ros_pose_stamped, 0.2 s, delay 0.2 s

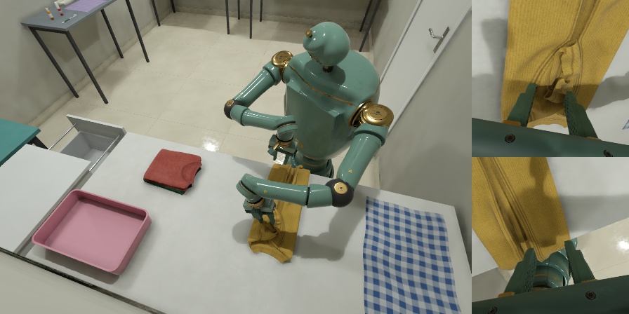R 328 44 102, 0 0 -100, 45 -89 0, 40. L 547 214 50, -16 36 -92, -55 74 38, 40. Base. Camera 858 490 964, -34 -52 -78, -81 58 -3
right_pose: {position: {x: 0.3283, y: 0.0443, z: 0.1020}, orientation: {x: -0.973, y: -0.230, z: 0.000, w: 0.002}}
right_gripper: {position: 0.0402}
left_pose: {position: {x: 0.5467, y: 0.2142, z: 0.0498}, orientation: {x: 0.297, y: -0.934, z: -0.198, w: 0.020}}
left_gripper: {position: 0.0400}
base: {forward: 0.0000, left: 0.0000, turn_left: 0.000}

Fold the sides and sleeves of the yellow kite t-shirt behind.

right_pose: {position: {x: 0.3282, y: 0.0443, z: 0.1020}, orientation: {x: -0.973, y: -0.230, z: 0.000, w: 0.002}}
left_pose: {position: {x: 0.5419, y: 0.2219, z: 0.0386}, orientation: {x: 0.297, y: -0.934, z: -0.198, w: 0.021}}
left_gripper: {position: 0.0383}
base: {forward: 0.0000, left: 0.0001, turn_left: 0.000}
